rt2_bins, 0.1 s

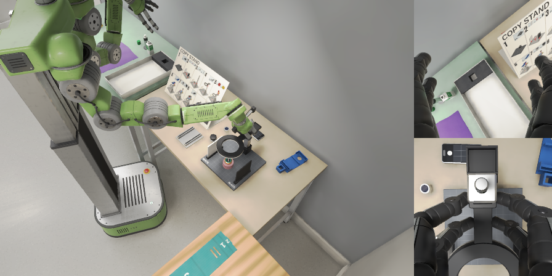R 692 -232 187, 37 19 -91, 47 -88 1, 28, tips 19 -22 146, 18 22 146, -18 18 145, -18 -18 145. L 386 444 441, 61 10 -79, -18 -95 -26, 126, tips 18 74 147, 18 -74 147, -18 -74 147, -18 74 147. Base. Camera 301 -986 1203, 16 60 -79, 97 -26 0

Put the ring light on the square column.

0 128 128 128 128 128 128 197 128 127 128 128 129 128 128 129 128 128 127 128 128 128 128 128 128 128 0 128 128 128 128 128 128 128 128 128 128 128 128 128 128 128
